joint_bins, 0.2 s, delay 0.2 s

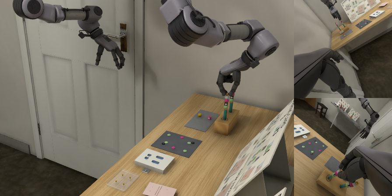R joints -5 41 89 75 -99 -113, 296 -436 164, 1 0 -100, -39 92 -1, 8, tips 15 36 125, 21 59 126, 5 58 126, -11 40 66, -27 38 59. L joints -43 -6 126 31 -68 -73, 160 155 136, 0 0 -100, -50 86 0, 96, tips 15 12 123, 26 -105 124, 5 -106 125, -16 -106 122, -40 -102 103. Torso joints 687. Base. Camera -699 -1166 699, 58 70 -42, 77 -64 1

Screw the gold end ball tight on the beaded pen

130 127 127 127 126 126 0 128 128 127 129 130 128 128 129 128 128 128 128 128 128 128 128 129 128 128 128 129 255 128 128 128 128 128 128 128 128 128 128 128 128 128 128 128 128 128 128 128
